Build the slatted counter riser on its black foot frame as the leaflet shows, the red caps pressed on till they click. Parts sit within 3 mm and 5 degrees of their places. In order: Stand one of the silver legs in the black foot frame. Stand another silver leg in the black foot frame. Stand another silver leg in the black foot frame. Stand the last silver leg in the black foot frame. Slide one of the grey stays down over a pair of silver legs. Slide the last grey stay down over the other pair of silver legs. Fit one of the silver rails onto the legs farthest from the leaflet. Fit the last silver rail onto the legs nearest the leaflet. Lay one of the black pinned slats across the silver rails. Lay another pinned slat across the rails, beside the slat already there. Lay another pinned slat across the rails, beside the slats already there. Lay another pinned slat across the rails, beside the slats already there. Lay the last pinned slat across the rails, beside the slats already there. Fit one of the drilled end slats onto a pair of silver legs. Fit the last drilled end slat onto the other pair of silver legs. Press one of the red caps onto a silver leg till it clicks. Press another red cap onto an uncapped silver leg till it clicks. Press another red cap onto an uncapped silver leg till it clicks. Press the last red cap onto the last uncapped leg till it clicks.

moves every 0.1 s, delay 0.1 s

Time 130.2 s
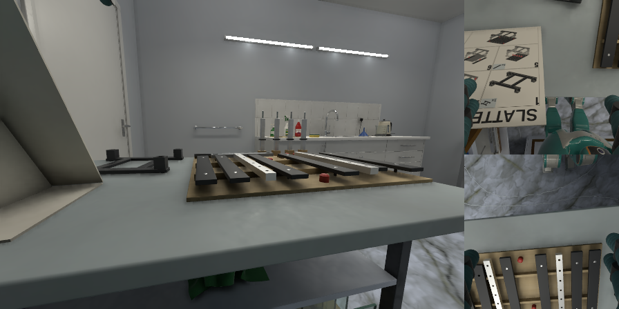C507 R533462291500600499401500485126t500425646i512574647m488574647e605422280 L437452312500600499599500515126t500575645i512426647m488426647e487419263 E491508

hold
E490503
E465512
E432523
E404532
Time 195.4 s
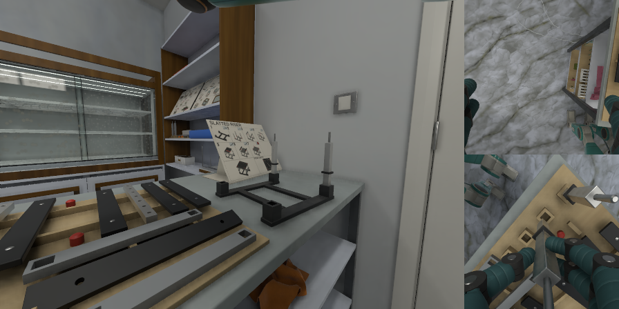C505 R433499261500600500400500508009t500486645i512512646m488511646e490442310 L345457216482597519571500571126t500575645i512426647m488426647e425418226 E454506

R523488543e532494527
R523490544500501499500e533497526
R523492544e536500526
R524494545500501500500
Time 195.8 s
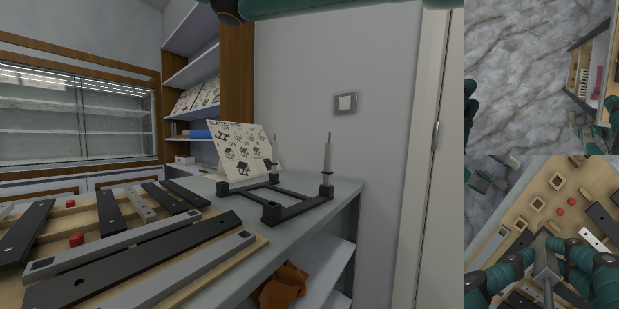C505 R442493279500600500400500509009t500486645i512512646m488511646e503440322 L345457216482597518571500570126t500575645i512426647m488426647e425418226 E454506

R524495545
R523495545501501499500
R523495544501502499500
R523497544e535503513
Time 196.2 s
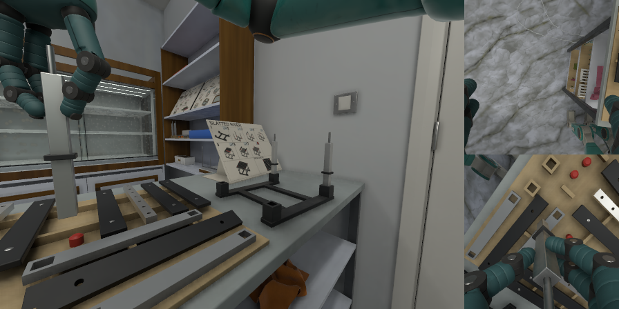C505 R453491299500600500401500511009t500486645i512512646m488511646e520441331 L345457216482597518571500570126t500575645i512426647m488426647e425418226 E454506

R524497545500501500500e535501510
R524498545
R523498544500501500500
R523500545500501499500
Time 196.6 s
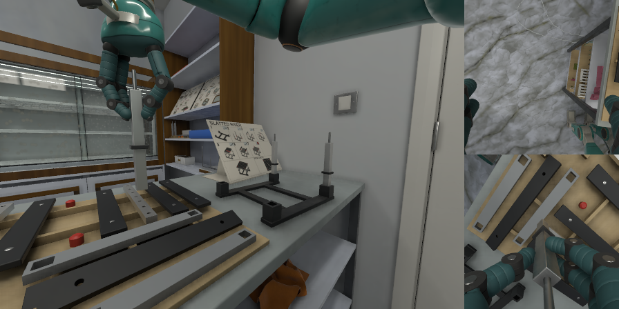C505 R464490318500600500401500512009t500486645i512512646m488511646e536443336 L345457216482597519571500570126t500575645i512426647m488426647e425418226 E454506

R523500545501501499500
R523501545501502500500
R524501545e523502501
R524502545e520502500
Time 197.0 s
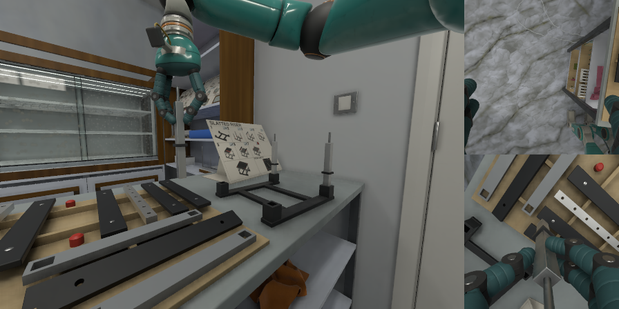C505 R474490338500600501401500515009t500486645i512512646m488511646e548446338 L345457216482597518571500571126t500575645i512426647m488426647e425418226 E454506

R523503544500501500500e517503500
R523506544
R522507544501501500500
R521510540
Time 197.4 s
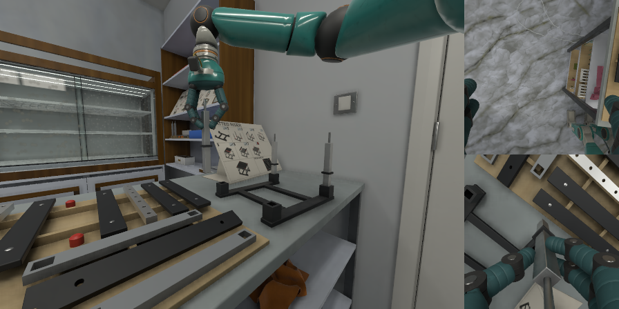C505 R485491358501600500401500516009t500486645i512512646m488511646e556448338 L345457216482597518571500571126t500575645i512426647m488426647e425418226 E454506

R518512535501501499500
R512513524
R506513513
R503507506
